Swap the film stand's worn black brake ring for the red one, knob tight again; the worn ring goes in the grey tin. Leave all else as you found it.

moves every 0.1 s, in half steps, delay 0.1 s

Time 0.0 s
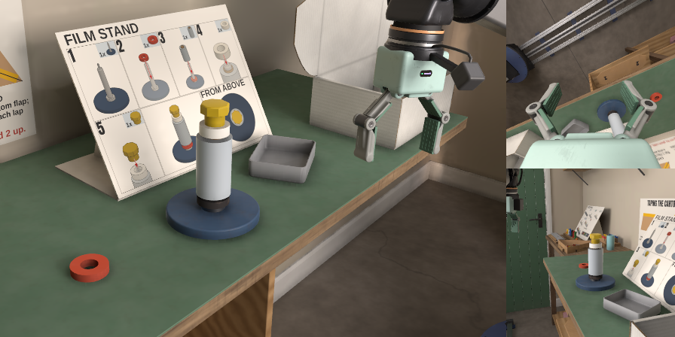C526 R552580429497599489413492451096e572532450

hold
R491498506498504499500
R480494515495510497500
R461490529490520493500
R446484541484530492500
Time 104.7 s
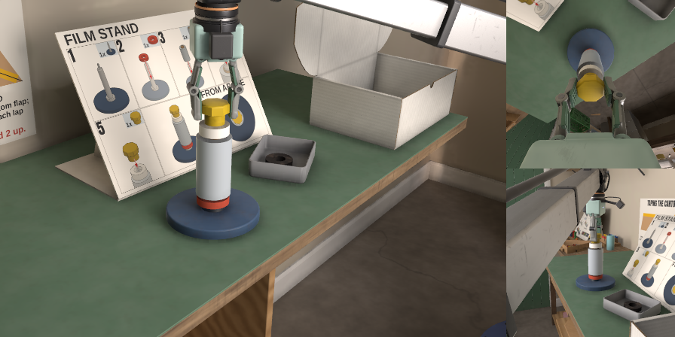C526 R492585477500600500599500514043e514534486

R498502499500648500500
R498502499500648500500
R498500499500648500500
R498500499500648500500
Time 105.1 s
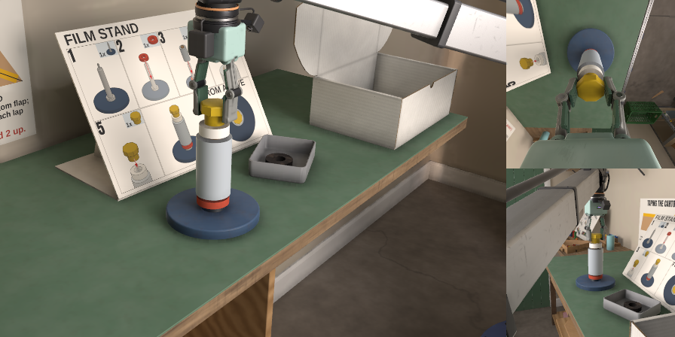C526 R492585477500600500577500436043e514534485

R498500499500648500500
R497500501500650500500
R497500501500650500500
R497500501500648500500
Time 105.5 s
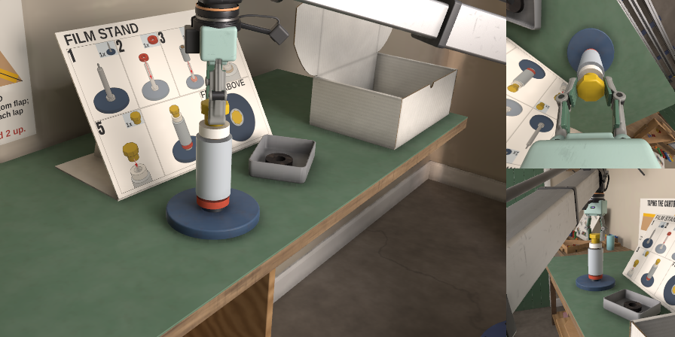C526 R492585477500600500504500400043e514534485

R497500501500648500500
R497500501500648500500
R497500501500648500500
R499500502500648500500
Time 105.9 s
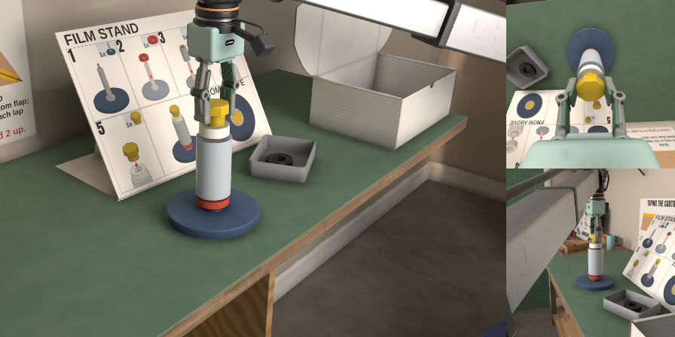C526 R492585476500600500429500430043e514535485

R499500502500648500500
R499500502500648500500
R499500502500648500500
R499500502500646500500
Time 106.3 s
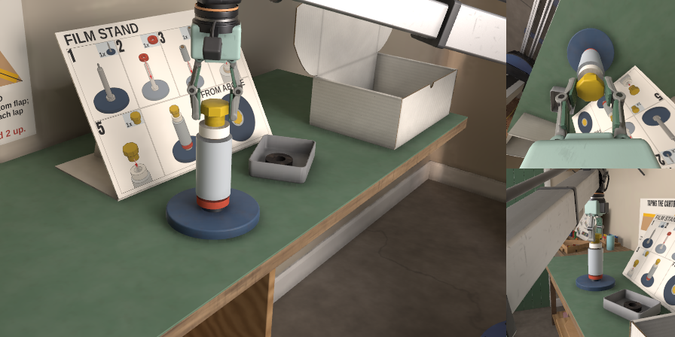C526 R492585476500600500401500516043e514535485

R499500502500626500500
R499500502500600500500
R499500502500562500500
hold
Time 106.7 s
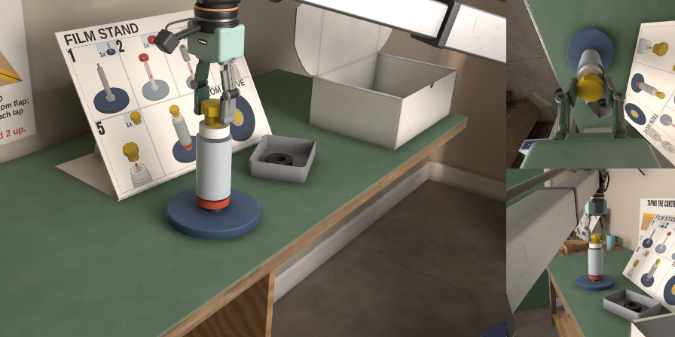C526 R491585476500600500430500572043e514535485

hold
hold
hold
R500500500500492500515
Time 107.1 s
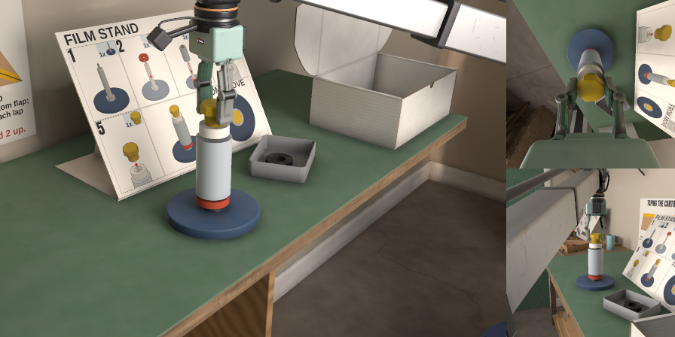C526 R491585476500600500441500581043e514535485

R500498500500478500500
R500498500500440500500
R500498500500400500500
R500500500500370500500
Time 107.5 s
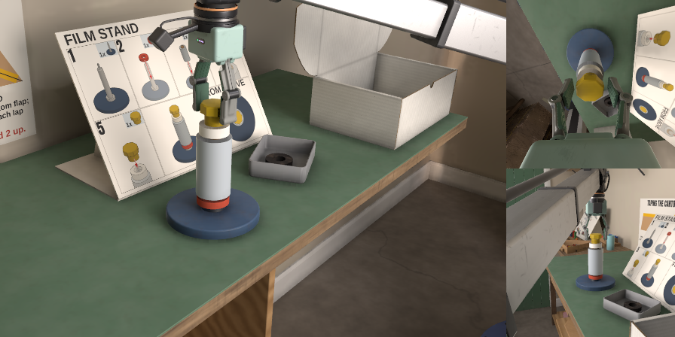C526 R491585477500600500432500573058e514534485

R500500500500356500500
R500500500500354500500
R500500500500352500500
R500500500500352500500
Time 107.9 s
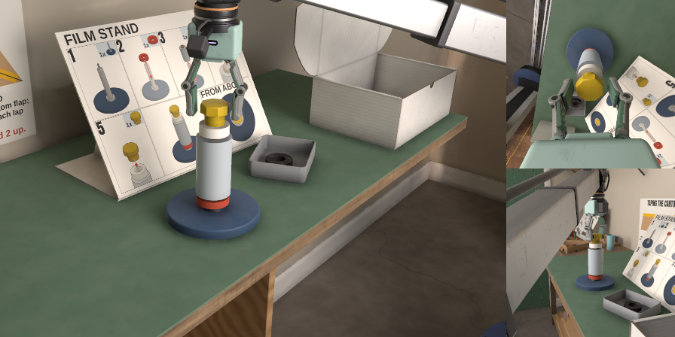C526 R491585477500600500400500496058e514534485

R500500500500352500500
R500500500500352500500
R500500500500352500500
R500500500500352500500
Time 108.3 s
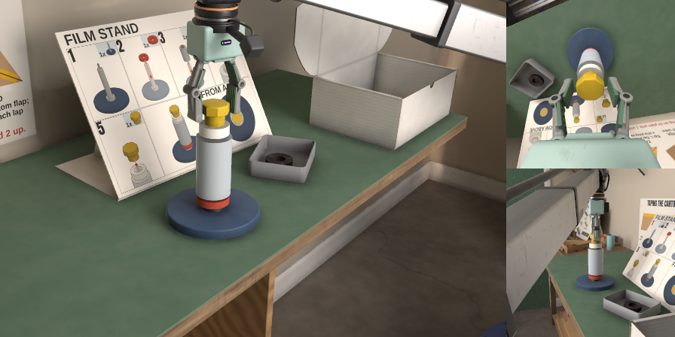C526 R491585477500600500429500430058e514534485

R500500500500352500500
R500500500500352500500
R500500500500352500500
R500500500500352500500
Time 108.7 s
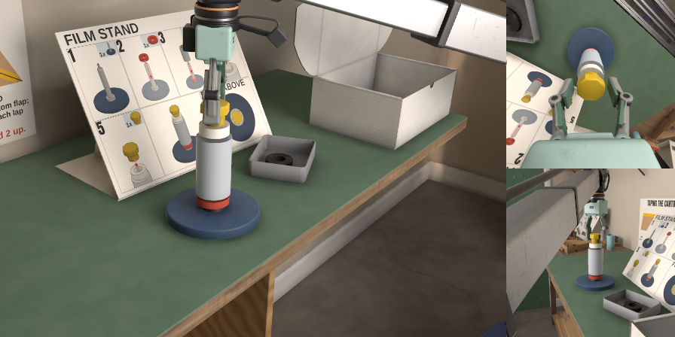C526 R491585477500600500504500400058e514534485

R500500500500352500500
R500500500500352500500
R500500500500358500500
R500500500500384500500
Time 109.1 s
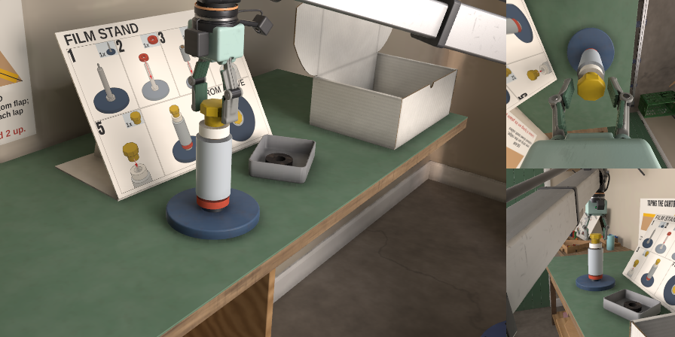C526 R491585477500600500577500436058e514534486

R500500500502416501460
R500502500502458501460
R500502500500494500460
R500502500500544500460
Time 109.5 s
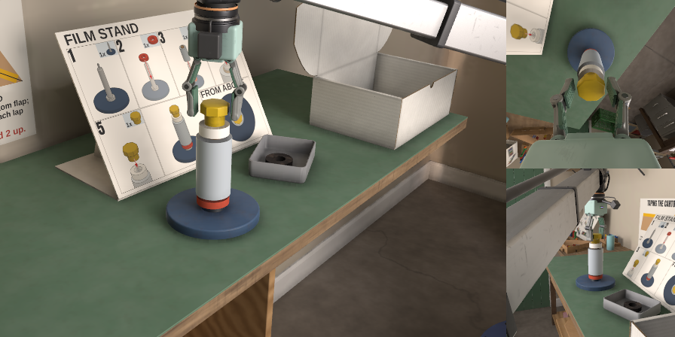C526 R492585477500600500599500486044e514534485

R500502500500588500490
R500504500500622500490
R500502500500638500490
R500502500500644500500
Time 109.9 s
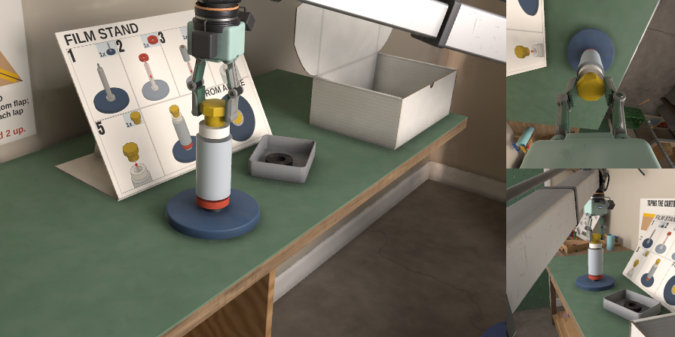C526 R492585477500600500587500451043e514534485

R500502500500648500500
R500502500500648500500
R500502500500648500500
R499502502500648500500
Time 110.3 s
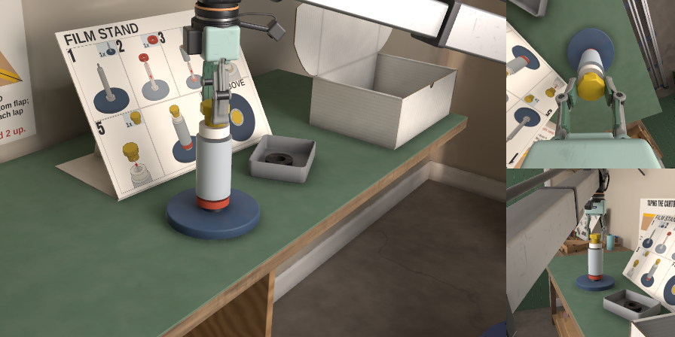C526 R492585477500600500513500401043e514534485

R499502502500648500500
R499502502500648500500
R500502500500648500500
R500502500500642500500
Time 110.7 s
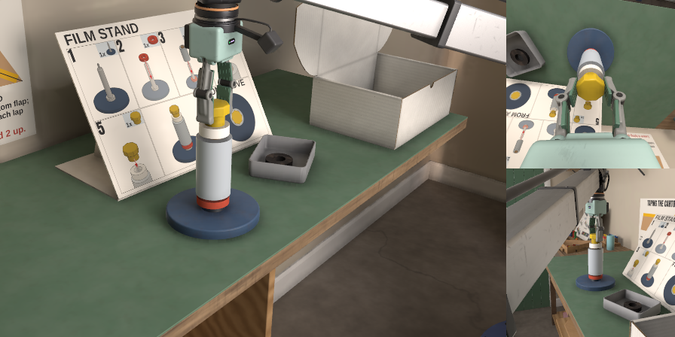C526 R492585477500600500444500417043e514534485

R500502500500634500500
R499502502500620500500
R499502502500608500500
R499502502500594500500
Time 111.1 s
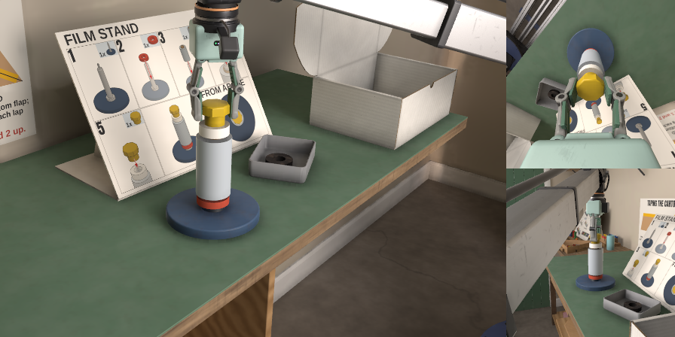C526 R492585477500600500401500487043e514534485

R499502502500580500500
R500502500500566500500
R500502500500552500500
R500502500500536500500
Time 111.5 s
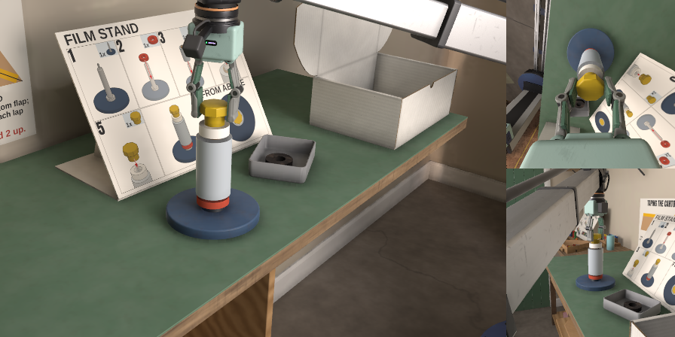C526 R492585477500600500404500527043e514534485

hold
hold
hold
hold
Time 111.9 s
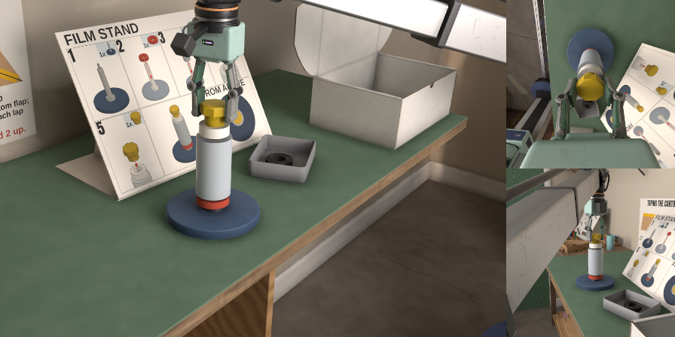C526 R492585477500600500408500540043e514534485

R499502502500504500540
R499502502500504500540
R499502502500504500540
R500500500500502500534
hold
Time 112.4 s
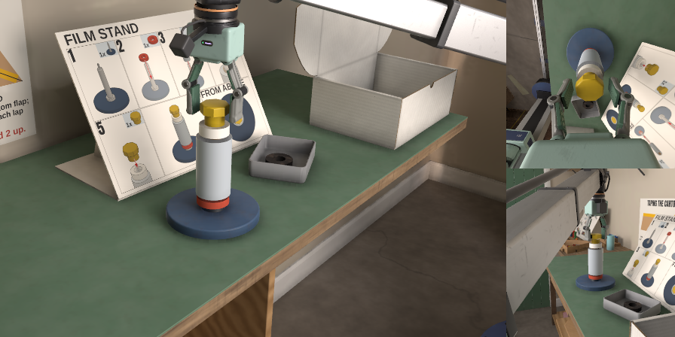C526 R491585477500600500409500541073e514535486

hold
hold
hold
R500482500
R503466499499500502500
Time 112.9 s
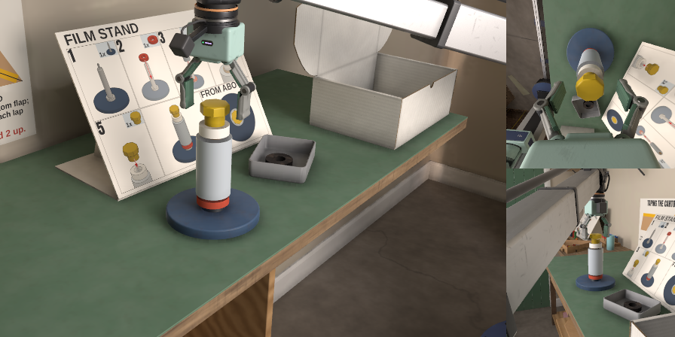C526 R491585477500600500409500541085e514535486

R508448503495500511500
R517442507491500523500
R530450513488500533500
R540460515484500538500
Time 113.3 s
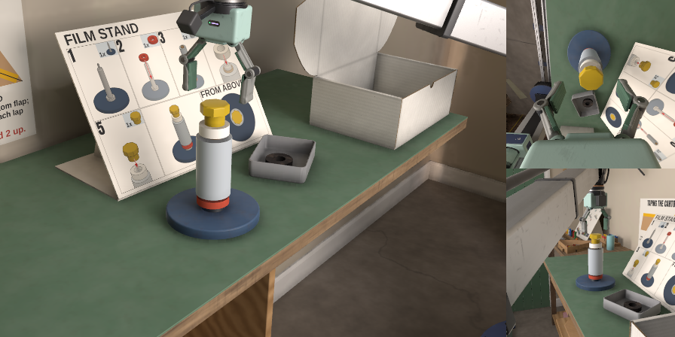C526 R493577477493600497409495542085e517529487

R545470519483500539500
R545476519484500542500
R547478520484500542500
R550480519484500542500
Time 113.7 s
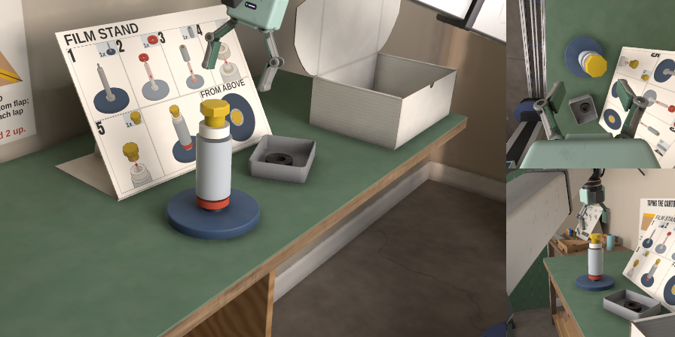C526 R500572480471595489412478543085e536526494

R553480521483500539500
R553480521484500538500
R551482520489500527500
R544486518493500517500
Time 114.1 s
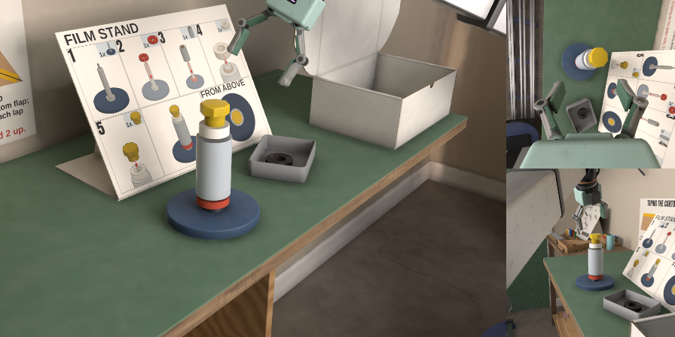C526 R509569483451585480419463545085e556529502

R528492512
R513496506
hold
hold
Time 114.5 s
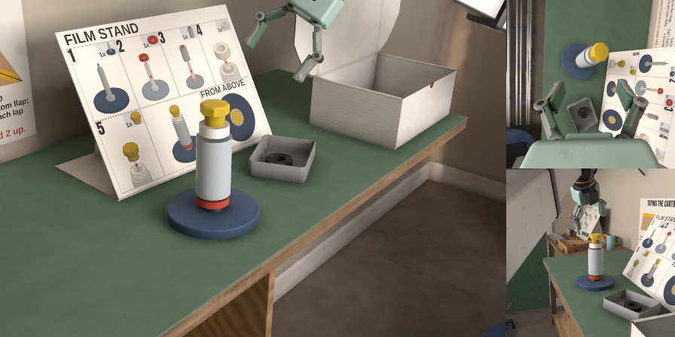C526 R513567485446582479421460546085e566530506

hold
hold
hold
hold
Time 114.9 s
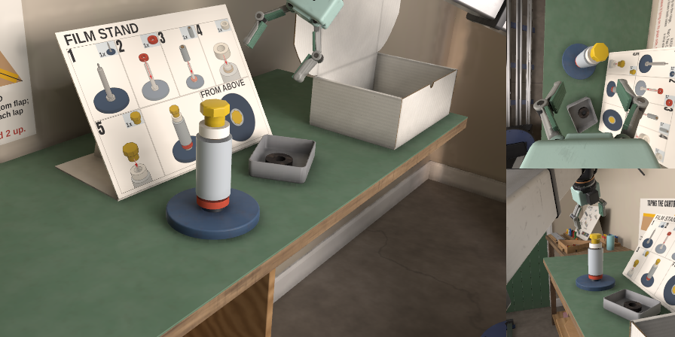C526 R513567485446582479421460546085e565530506

hold
hold
